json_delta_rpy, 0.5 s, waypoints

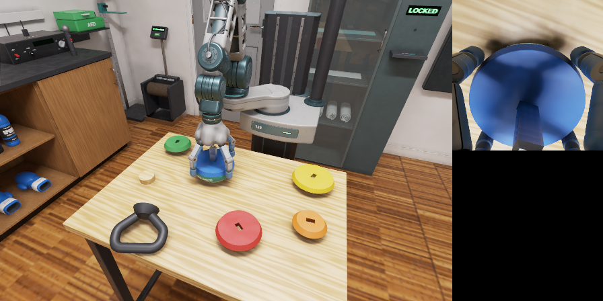R 398 -106 53, 0 0 -100, 47 88 0, 144, tips 0 -81 158, 81 0 158, 0 82 158, -82 0 158. Base. Camera 982 180 558, -76 -31 -58, -38 92 0

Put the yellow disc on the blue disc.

{"arm": {"position": {"x": -9.6, "y": 34.7, "z": 35.4}, "rotation": {"roll": -0.5, "pitch": -0.1, "yaw": 0.0}, "grip": 0.82, "thumb": {"thumb_x": 0.0, "thumb_y": 3.5, "thumb_z": 0.6}, "index": {"index_x": -4.5, "index_y": 0.0, "index_z": 0.6}, "middle": {"middle_x": 0.0, "middle_y": -4.2, "middle_z": 0.8}, "ring": {"ring_x": 4.3, "ring_y": 0.0, "ring_z": 0.5}}, "base": {"forward": 0.2, "left": 0.0, "turn_left": 0.0}}
